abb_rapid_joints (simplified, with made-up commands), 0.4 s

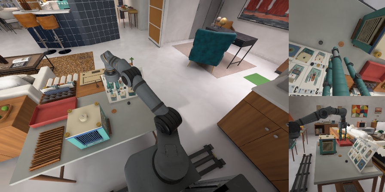R joints 22 -43 60 36 -29 101 107, 673 131 250, 0 4 -100, -88 47 2, 52. Torso joints 822. Base. Camera 13 139 874, 62 -25 -74, -37 -93 0
MoveAbsJ [22.2,-43.2,59.9,35.6,-29.1,100.9,107.3], v10, fine, tool0;
g_MoveTo 52.3;
Set_torso [821.5];
Set_base [0.0,0.0,0.0];

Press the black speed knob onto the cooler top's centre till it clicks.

MoveAbsJ [27.9,-41.0,67.1,33.4,-25.2,94.3,103.5], v300, fine, tool0;
